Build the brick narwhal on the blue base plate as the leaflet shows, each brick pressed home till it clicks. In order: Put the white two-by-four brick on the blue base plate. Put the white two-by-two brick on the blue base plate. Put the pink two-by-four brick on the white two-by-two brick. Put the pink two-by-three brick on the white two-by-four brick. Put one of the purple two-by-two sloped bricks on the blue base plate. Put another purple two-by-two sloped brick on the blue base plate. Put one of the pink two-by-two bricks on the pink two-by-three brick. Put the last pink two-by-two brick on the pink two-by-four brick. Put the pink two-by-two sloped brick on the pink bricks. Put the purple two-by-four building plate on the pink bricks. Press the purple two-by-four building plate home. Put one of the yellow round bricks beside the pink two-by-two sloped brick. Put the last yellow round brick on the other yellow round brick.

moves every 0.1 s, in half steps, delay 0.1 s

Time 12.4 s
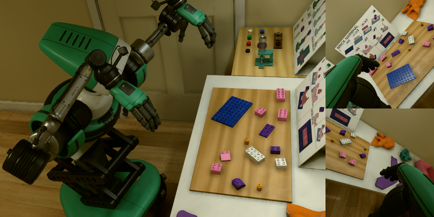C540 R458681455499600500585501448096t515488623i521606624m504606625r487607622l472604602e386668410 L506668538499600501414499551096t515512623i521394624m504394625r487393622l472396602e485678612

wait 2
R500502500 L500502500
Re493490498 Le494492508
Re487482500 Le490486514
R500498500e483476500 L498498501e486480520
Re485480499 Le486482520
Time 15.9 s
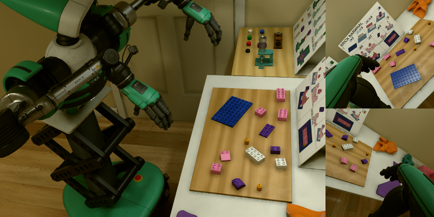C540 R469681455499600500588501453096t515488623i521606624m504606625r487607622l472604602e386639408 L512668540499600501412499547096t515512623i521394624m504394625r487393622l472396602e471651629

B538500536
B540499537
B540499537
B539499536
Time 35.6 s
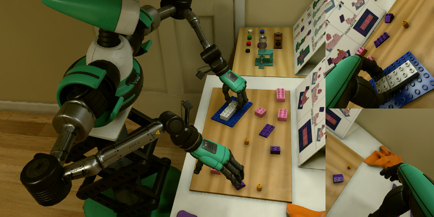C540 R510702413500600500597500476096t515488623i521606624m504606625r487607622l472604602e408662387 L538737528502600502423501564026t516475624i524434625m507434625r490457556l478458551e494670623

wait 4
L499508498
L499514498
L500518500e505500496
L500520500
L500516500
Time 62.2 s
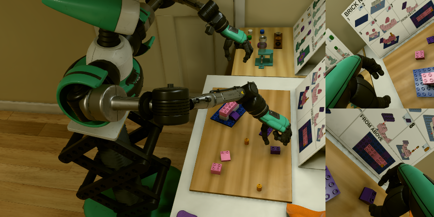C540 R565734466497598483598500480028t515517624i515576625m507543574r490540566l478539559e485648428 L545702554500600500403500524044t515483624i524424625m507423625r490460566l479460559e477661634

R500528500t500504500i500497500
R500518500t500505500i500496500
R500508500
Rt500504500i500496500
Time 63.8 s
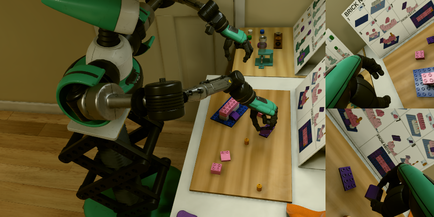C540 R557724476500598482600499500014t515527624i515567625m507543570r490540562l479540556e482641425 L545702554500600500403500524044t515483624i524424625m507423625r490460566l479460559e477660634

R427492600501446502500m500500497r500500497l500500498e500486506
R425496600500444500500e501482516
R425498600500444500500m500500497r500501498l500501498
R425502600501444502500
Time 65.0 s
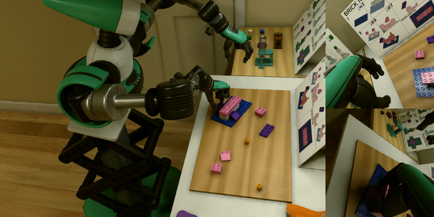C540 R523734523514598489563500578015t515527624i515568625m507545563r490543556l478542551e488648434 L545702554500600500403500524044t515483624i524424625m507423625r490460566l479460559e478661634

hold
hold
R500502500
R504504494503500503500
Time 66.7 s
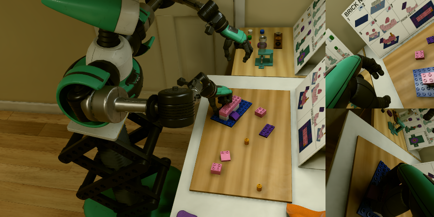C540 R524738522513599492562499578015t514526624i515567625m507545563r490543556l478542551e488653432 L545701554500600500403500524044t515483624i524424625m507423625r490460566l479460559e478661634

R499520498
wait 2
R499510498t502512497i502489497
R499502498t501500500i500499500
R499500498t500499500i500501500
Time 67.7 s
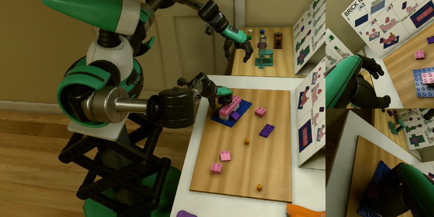C540 R524738522512599491562499578019t514524624i515570625m507545563r490543556l478542551e488653432 L545702554500600500403500524044t515483624i524424625m507423625r490460566l479460559e478661634

R498442494i500505500m500499506l500499503
R499424473501508502500i500503501m500500506r500498507l501498506
R499416449501516502500t501498501i500501501m499500506
R502418421501522502500m499499505r500500504l500500503e447448438 Le501500502
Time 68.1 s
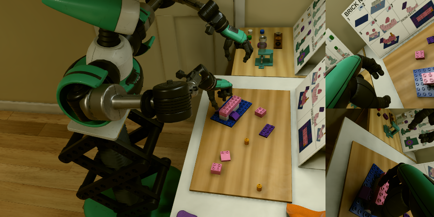C540 R524727520512599491564499577025t514519624i515575625m507544568r490541560l478540555e485645429 L545702554500600500403500524044t515483624i524424625m507423625r490460566l479460559e477661634

R503432399501528504500m500499504r500500502l500500502e435454429
R504444389502532506500m500500502r500500502l500500502
R504454382504534505500 L498498494
R504464378503534503500r500500501 L491496474
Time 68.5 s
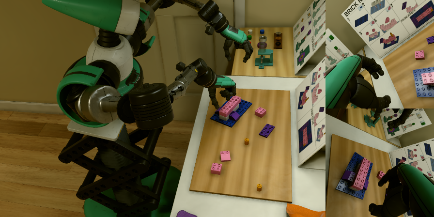C540 R525712501508599491577499563026t515518625i515575626m506543574r490541565l478539559e472636414 L545702554500600500403500524044t515483624i524424625m507423625r490460566l479460559e477661634

R505470375503536503500e418504435 L481494445
R505474373503536503500e415504443 L473496416500502500500
R505478373503538503500 L466498397501504502500
R502482372503538503500 L462502384
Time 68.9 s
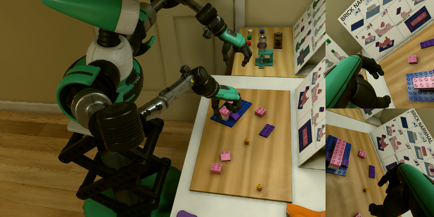C540 R526705475505600493591499542027t515518625i515575626m506544574r490541566l478539559e455637400 L542701544500600499403500525044t515483624i524424625m507423625r490460566l479460559e486660630

R504486372503536503500 L462504378500502500500e597484407
R504488372503536501500 L461508376500502500500
R504490372503538501500e435526478 L460510378500504500500
R502492372503538501500e439524483 L460514378
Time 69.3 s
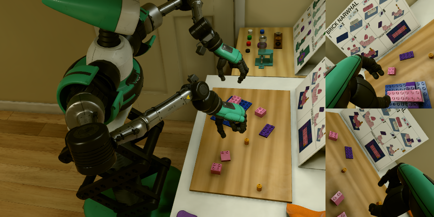C540 R526702452502600495598499520027t515518625i515575626m506544574r490541566l478539559e438644391 L535701522500600500403500526044t515483624i524424625m507423625r490460566l479460559e505657611

R504492376504536501500 L460518378
R504496382504534501500 L460522378500504500500
R502500391503532501500 L460524378e529504369
R501504413502526499500 L459530381e516506370
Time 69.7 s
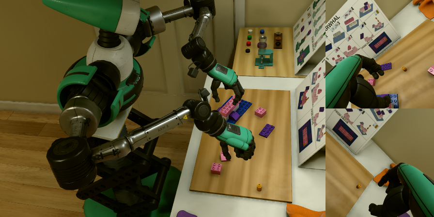C540 R527701426500600499600500493027t515518625i515575626m506544574r490541566l478539559e426650388 L527705496499600500404499528044t515483624i524424625m507423625r490460566l479460559e518658585

R501504436502518499500 L461536382497504499500e504512372
R500506464500510500500 L463548386e495524381
L466556391e485528389
L470568407498502501500e478534406
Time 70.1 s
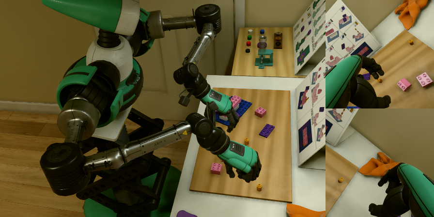C540 R527702409500600501597500477027t515518625i515575626m506544574r490541566l478539559e423653387 L518713468500600501405499530044t515483624i524424625m507423625r490460566l479460559e520661558

L474574426e476538426
L484572455499502498500
L495562479e488542479
L502538493e495532498
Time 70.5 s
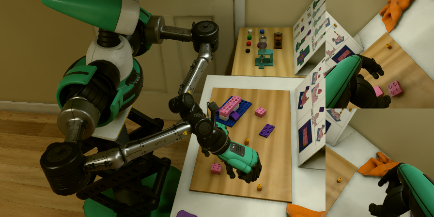C540 R527702409500600500597500476027t515518625i515575626m506544574r490541566l478539559e423652387 L513726453499600501405499531044t515483624i524424625m507423625r490460566l479460559e515668541

hold
hold
hold
L497512503
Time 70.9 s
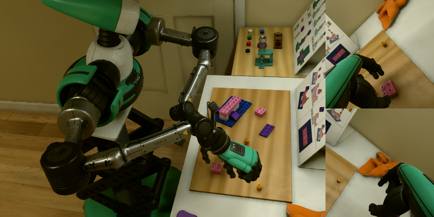C540 R527702409500600500597500476027t515518625i515575626m506544574r490541566l478539559e423652387 L513733451500600500405500532044t515483624i524424625m507423625r490460566l479460559e515672540

L496526506
L498534505e498530505
L499532503t500497500i500502500m500503500e496540506
L500520500t500495500i500504500m500505500e495530504
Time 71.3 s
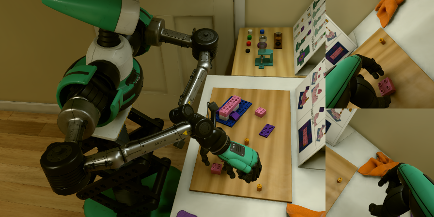C540 R527702409500600500597500476027t515518625i515575626m506544574r490541566l478539559e423652387 L512736452500600500405500532044t515483624i524424625m507423625r490460566l479460559e514675541

L500508500t500495500i500504500m500505500
Lt500496500i500504500m500505500
L498502501t500496500i500504500m500505500
Lt500496500i500504500m500505500
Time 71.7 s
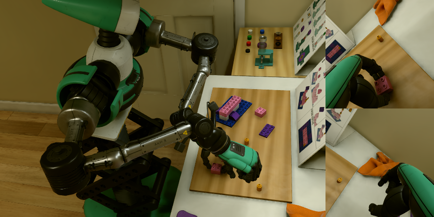C540 R527702409500600500597500476027t515518625i515575626m506544574r490541566l478539559e423652387 L512740452500600500405500532034t515478624i524428625m507429625r490460566l479460559e514679541

Lt500496500i500504500m500505500
L500496500t500501500i500504501m499500500
L499476503t500498499i500499500m500502499
L501454510500502500500t501488497i499503499m500506498r500500499l500500499
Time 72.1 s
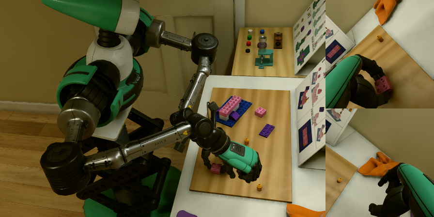C540 R527702409500600500597500476027t515518625i515575626m506544574r490541566l478539559e423652387 L512740452500600500405500532029t515477625i524432626m507432626r490460566l479460559e514679541

L507440533498506501500t502478494i499507497m500510496r500500497l500500497
L517440560500510500500t502474492i498512497m499513495e528466569
L524448587500514500500r500500497l501500498e530466598
L528458605501516502500m499513495r500500497l501499498e523472621
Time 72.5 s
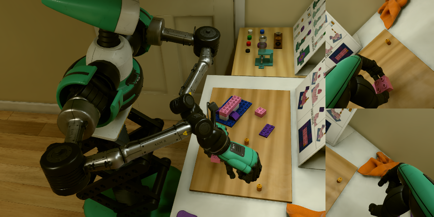C540 R527702409500600500597500476027t515518625i515575626m506544574r490541566l478539559e423652387 L514729458500600500406500535026t515474624i524432625m507433625r490460563l479460557e517674549

L529470613501518502500l500499498e511478636
L530478617501518502500r500500497l500500498e496480641
L528486617503520501500l500500498e481482642
L530488617502520499500r499500497l500500498e465484643
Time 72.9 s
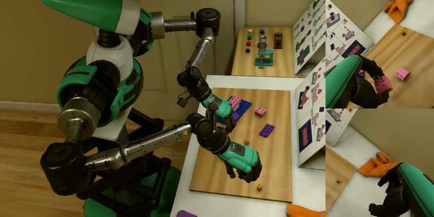C540 R527702409500600500597500476027t515518625i515575626m506544574r490541566l478539559e423652387 L519722481500600499412500547026t515474624i523432625m506433625r491460560l479460554e520669576

L529492613500518500500e450488638
L527498609501516502500e438490627
L523502591501514502500r500499499l500499499e438492602
L519506572501512502500
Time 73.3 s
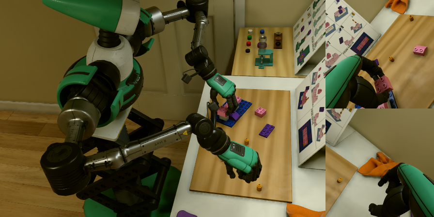C540 R527702409500600500597500476027t515518625i515575626m506544574r490541566l478539559e423653387 L525721505500600500419500558026t515474624i523432625m506433625r490460558l478460552e510666605

L511518543503508501500
L505528520t501476492r500499499l500499499
L502520506
hold
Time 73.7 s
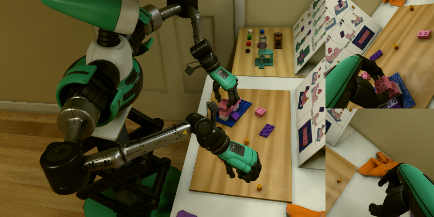C540 R527702409500600500597500476027t515518625i515575626m506544574r490541566l478539559e423652387 L528724515499600501422499563026t515474624i523432625m506433625r490459557l478458551e502666616

Lr500498499
hold
L500502500497500499500
L500510500496502499500
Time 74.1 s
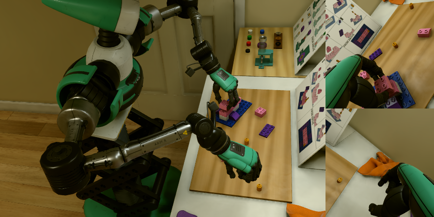C540 R527702409500600500597500476027t515518625i515575626m506544574r490541566l478539559e423652387 L528725515499600501422499563026t515474624i523432625m506433625r490457556l478458551e502667616

L497518503491504499500
L497514503493504498500
L497508503
L500504500
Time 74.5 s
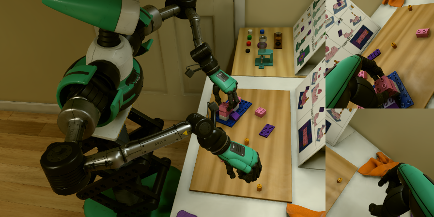C540 R527702409500600500597500476027t515518625i515575626m506544574r490541566l478539559e423652387 L527728515500600496424502565026t515474624i523432625m506433625r490457556l478458551e500668618

hold
hold
L500508500
L500514500
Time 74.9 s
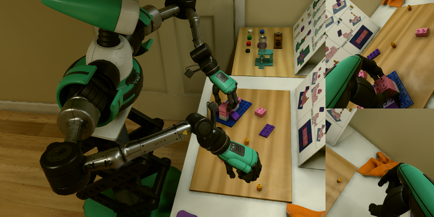C540 R527702409500600500597500476027t515518625i515575626m506544574r490541566l478539559e423652387 L527728515500600496424502565026t515474624i523433625m506433625r490457556l478458551e499669618

L500518500
L500520500
L500516500
R502500499
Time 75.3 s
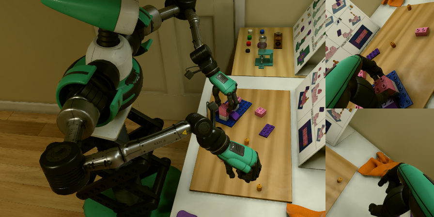C540 R527702409500600500597500476027t515518625i515575626m506544574r490541566l478539559e423652387 L527729515501600496424503565026t514474624i523433625m506433625r490457556l478458551e499669618

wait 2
L500508500t501487497i500506498m500506498
L500502500t500499500i500500501m500500501
L500502500t500501500i500499500m500499500
L500500500t500501500i500498500m500499500
L498494501t500501500i500498500m500498500
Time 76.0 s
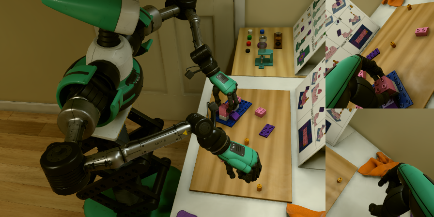C540 R527702409500600500597500476027t515518625i515575626m506544574r490541566l478539559e423652387 L527729515500600496424502565029t514476624i523432626m506432625r490457556l478458551e500669618

L500482500t500502500i500497500m500497500
L504466501t500506500i500495500m500494500r500502504l500502503
L515454501500502500500t500502500i500498500m500497500l500501503
L547458501502506499500t501504500i500496500m500495500l501502505
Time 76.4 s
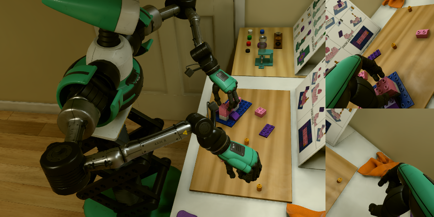C540 R527702409500600500597500476027t515518625i515575626m506544574r490541566l478539559e423652387 L528726515500600496424502565035t514479624i523428625m506429625r490457556l478458551e499668618

L581474502504508501500r500501505l501500503e515478488
L604494500504508501500l500500503
L610510500502510499500r500501504l500500502
L600530501502510499500
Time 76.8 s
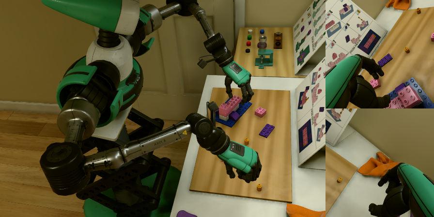C540 R527702409500600500597500476027t515518625i515575626m506544574r490541566l478539559e423653387 L542720516499600499427501568043t515482624i523425625m506424625r490460563l478460556e502664616

L582544503502508499500i501499500r500500502l500500501
L554550503r500500502l500500501
L528550501501502497500
L511532501l501501502
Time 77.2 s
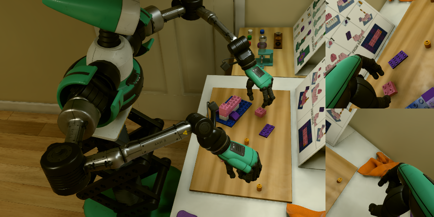C540 R527702409500600500597500476027t515518625i515575626m506544574r490541566l478539559e423653387 L560728516499600500431499572044t515483624i524424625m506424625r490460565l478460558e507667610

L502512499
hold
hold
L498514501
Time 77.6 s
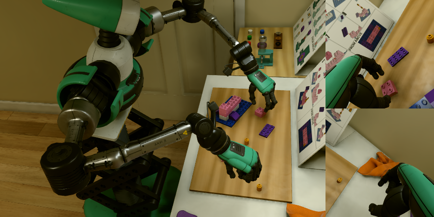C540 R527702409500600500597500476027t515518625i515575626m506544574r490541566l478539559e423653387 L561732516500600500431500573044t515483624i524424625m506424625r490460566l479461560e507669609

L496530499e501504497
L496538499
L500532500t500498500i500503500m500503500
L501522502t500495500i500505500m500505500
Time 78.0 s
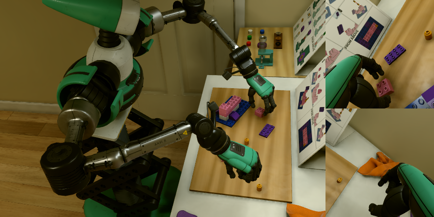C540 R527702409500600500597500476027t515518625i515575626m506544574r490541566l478539559e423653387 L561736516500600500431500573044t515483624i524424625m506424625r490460566l479461560e507670608

Li500505500m500505500
L498502501t500496500i500505500m500505500
Lt500497500i500505500m500505500
Lt500497500i500505500m500505500
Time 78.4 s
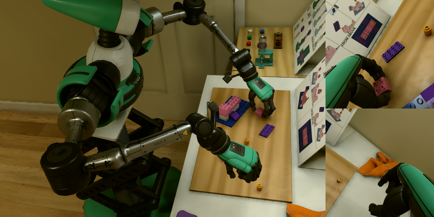C540 R527702409500600500597500476027t515518625i515575626m506544574r490541566l478539559e423653387 L561740516500600500431500573034t515478624i524429625m506429625r490460566l479461560e508671608

Lt500497500i500505500m500505500
L500496500t500501500i500501500m500501500
L498476501t500491498i499504498m500504498r500500499l500500499
L495452504t501480495i498508497m500508496r500500497l500500497
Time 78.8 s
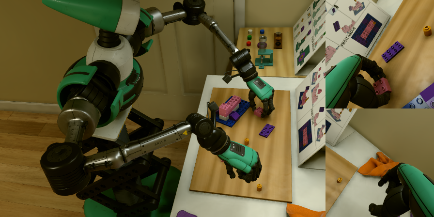C540 R527702409500600500597500476027t515518625i515575626m506544574r490541566l478539559e423653387 L561740516500600500431500573029t515478624i524433626m506433626r490460566l479461560e507671608

L482432517500496500500t502473492i498512496m500511495
L466424531500492500500t502475493r500500497l501500497
L445434549501490502500i499512497m499512496r500500497l501499498
L430452560501488502500r500500497l501499498
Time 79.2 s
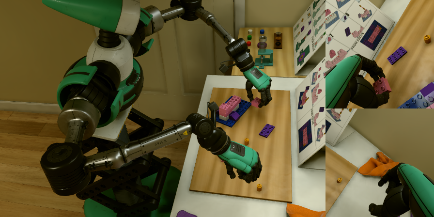C540 R527702409500600500597500476027t515518625i515575626m506544574r490541566l478539559e423653387 L557728519500600500429500571026t515475624i524434625m507434625r490460563l479461557e504667613

L432476562501486502500r500500497l500500498e440484559
L444496551501488502500
L466516531t503475492r500500497l500500498
L483528512501498502500
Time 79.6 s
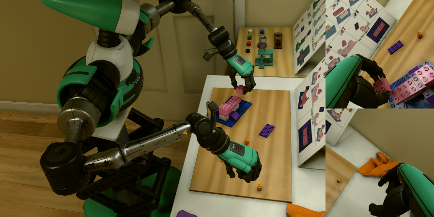C540 R527702409500600500597500476027t515518625i515575626m506544574r490541566l478539559e423652387 L544721531500600500423500564026t515475624i524434625m506434625r491460560l479460554e492664625

L497522503
Lr499499499l500499498
hold
hold
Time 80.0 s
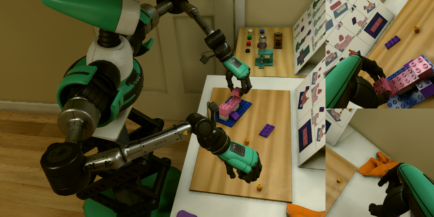C540 R527702409500600500597500476027t515518625i515575626m506544574r490541566l478539559e423652387 L542725533499600500423499563026t515475624i524434625m506434625r490460558l479460552e490665626

Lr500498499l500499499
L500500500
L498508501
L498516501
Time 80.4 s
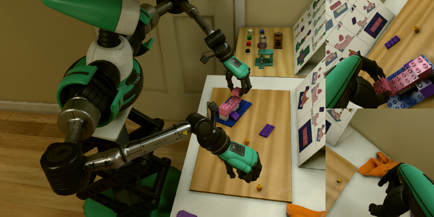C540 R527702409500600500597500476027t515518625i515575626m506544574r490541566l478539559e423652387 L542725533499600500423499563026t515475624i524434625m506434625r490458556l478458551e490665626

L498514501502500499500
L500508500
hold
hold
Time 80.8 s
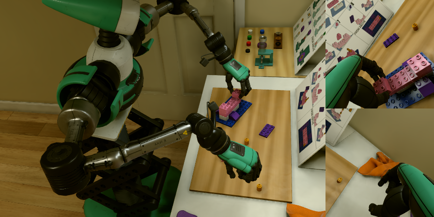C540 R527702409500600500597500476027t515518625i515575626m506544574r490541566l478539559e423652387 L542728533500600501423499564026t515475624i524434625m506434625r490458556l478458551e491666626

hold
L498506501
L498510501
L498512501
L500512500
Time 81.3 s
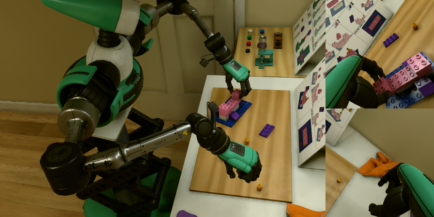C540 R527702409500600500597500476027t515518625i515575626m506544574r490541566l478539559e423652387 L542729533500600501423499564026t515475624i524434625m506434625r490458556l478458551e491666626

hold
hold
hold
L498504501t501481495i499509498m500509497r500499499
L498502501t500494499i500503499m500503499r500499500
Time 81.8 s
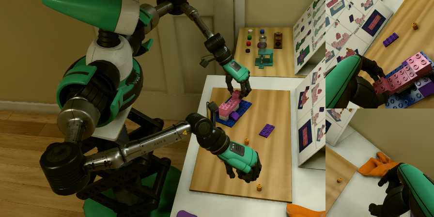C540 R527702409500600500597500476027t515518625i515575626m506544574r490541566l478539559e423652387 L542729533500600501423499564026t515475624i524434625m506434625r490458556l478458551e491666626

L500500500t500501500i500499500m500499500r500501500
Lt500501500i500499500r500501500
L498494501t500501500i500498500m500498500
L498484501t500502500i500498500m500498500
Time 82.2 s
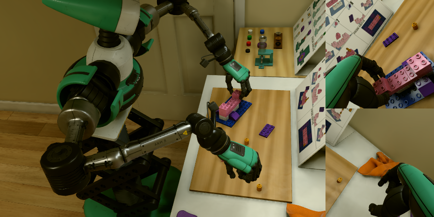C540 R527702409500600500597500476027t515518625i515575626m506544574r490541566l478539559e423652387 L542729533499600501423499563030t515477624i524432625m506432625r490458556l478458550e491666626

L497464491500510500500t500505500i500494500m500493500r500500502l500501501
L492452477500524500500t500502500i500497500m500497500r500500503l500500502
L485460450500550500500t500504500i500494500m500494500r500501503l500501503
L479476427500574500500r500501506l501502506e543492464
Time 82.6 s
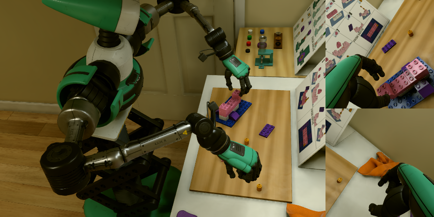C540 R527702409500600500597500476027t515518625i515575626m506544574r490541566l478539559e423652387 L541723531500600501428499569038t515481624i524428625m506427625r490458558l478459551e491665626

L475488416500586500500e556494449
L474494414500588500500r500500504l500500503e561500437
L472500412498588501500i499500500r500500502l500500502e564510423
L474498412498590501500r500500502l500500502
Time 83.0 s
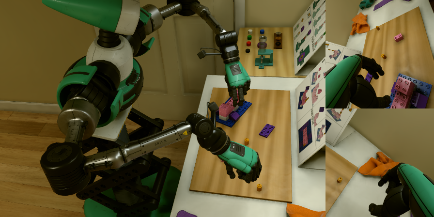C540 R527702409500600500597500476027t515518625i515575626m506544574r490541566l478539559e423653387 L536720515500600502477498597044t515483624i524424625m506424625r490459564l479461557e502664616

L472504414500590500500
L474502412500590500500
L472508412498588501500
L472510412498588501500e534516361
